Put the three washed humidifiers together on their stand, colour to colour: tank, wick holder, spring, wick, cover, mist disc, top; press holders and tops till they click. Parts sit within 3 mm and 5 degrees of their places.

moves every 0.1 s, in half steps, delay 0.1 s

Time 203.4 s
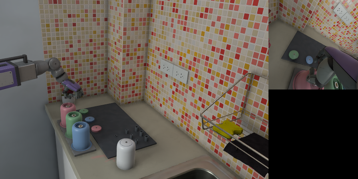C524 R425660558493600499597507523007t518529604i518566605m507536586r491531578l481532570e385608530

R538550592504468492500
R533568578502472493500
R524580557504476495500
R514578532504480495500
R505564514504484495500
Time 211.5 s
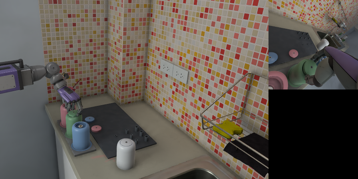C524 R432658517500600500590500456048t515513622i524577623m506576623r492528565l484531556e386608510

Rr499500500l499500500
Ri500501500m500501500r500500499l499500500
Rt500499500i500501500m500501500r500500499l500500501
Rt500497500i500503500m500503500l501500500
Rt500494500i500507500m500508500r500500503l500500502
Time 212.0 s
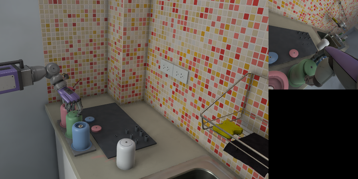C524 R432658518500600500590500456052t515511623i524578623m506578624r492528565l483531556e386608511

Rt500496499l500501506
Rt500500499r499502507l499501511
Rt500503500i499501500r500501506l500500507
Rt500503500m500500499r500501505l500500504
Rr500501503l500500505
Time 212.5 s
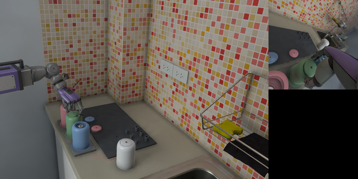C524 R432658518500600500590500456061t515509622i524585623m506585623r492529573l482531565e386608511

Rr500501503
hold
Rr500501502l500501502
Rl500501502
hold
R499500498
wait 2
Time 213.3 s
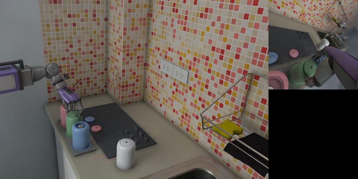C524 R432658518500600500590500456060t515510622i523585623m506585623r492531578l482532570e386608510

R500500500
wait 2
R494484502
R486472505
R472476513
R463490517
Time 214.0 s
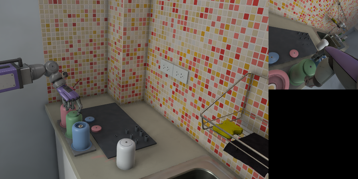C524 R429655519500600500590500457060t515510622i523585623m506585623r492531578l482532570e383605512

R463504517
R472512513
R485518506
R494520502
R497524500
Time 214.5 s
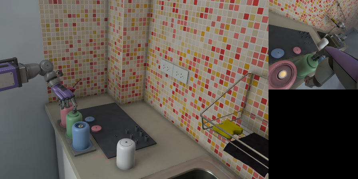C524 R423656522501600499590498456061t515510622i524585623m506587622r492531578l482532570e378607514

R500528500m500498501
R502528499m500497502
R502528499i500499500
Rm500496503
hold
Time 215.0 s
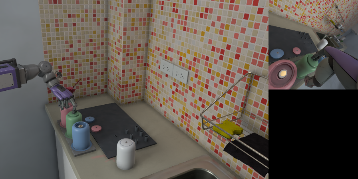C524 R423657522505600498590495457061t515510622i524585623m507587621r492531578l482532570e377609514

hold
R500502500m499496503
R506478501506504511500t500497500i500502500m499499503
R529466506506510508500i500503500
R556464508504520505500m500502500
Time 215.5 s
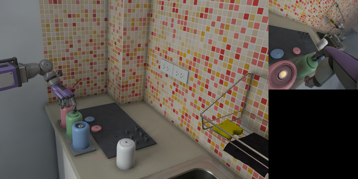C524 R425653522501600499589498454063t515508622i524587623m506585625r492531578l482532570e380605515

R581492515502528503500m500503499
R594520520501534502500m500503498
R600540521502532499500
R593548518502526499500
R581560515500522500500
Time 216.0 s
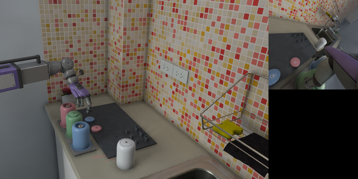C524 R447658527500600500575500433066t515507622i524588623m506588623r492531578l482532570e405608527

R564570513500520500500
R543580508500518497500
R527582503500516497500
R512574499500512500500
R502556499500506500500
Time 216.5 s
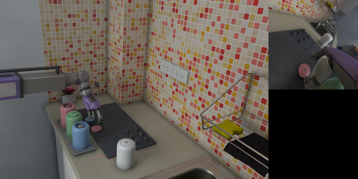C524 R458677529500600500564500423066t515507622i524588623m506588623r492531578l482532570e418624533

R499532498
hold
R499500498
hold
hold
R499508498
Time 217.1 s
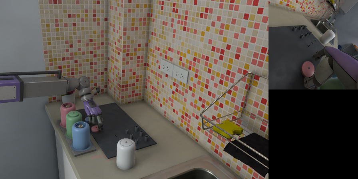C524 R458682529500600500563500422066t515507622i524588623m506588623r492531578l482532570e418628533

R500518497t500501500m500498500
R500524497t500505500i500496500m500495500
R500522497t500508500i500493500m500491500
R499514498t500510500i500490500m500490500
Rt500509500i500490500m500489500
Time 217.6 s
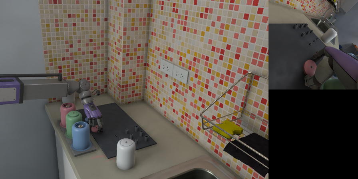C524 R458687529500600500563500422052t515513622i524581623m506580623r492531578l482532570e418632533

Ri500495500m500495500
Rt500497500i500501500m501500500
Rt500502499i499499500m500498499r500500498l501500499
Rt500507499i499496500m500495499r500499496l501500497
Rt500510499i499495500l502499496
Rt500511498i500492499m500492498r500499496l502499496
Rt500513498i500491499m500491498r500499496l502500496
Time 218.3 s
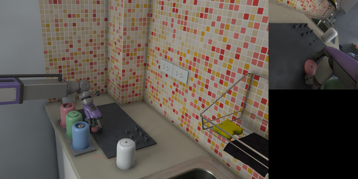C524 R458687529500600500563500422049t515514622i523578623m506578623r492530575l483531567e418632533

R500484500r500499496l501499496
R500460500i499493499r500499496l501499496
R497438500t501513498m500492499r500499496l500499496
R492426499r500499496
R484422502r500499496
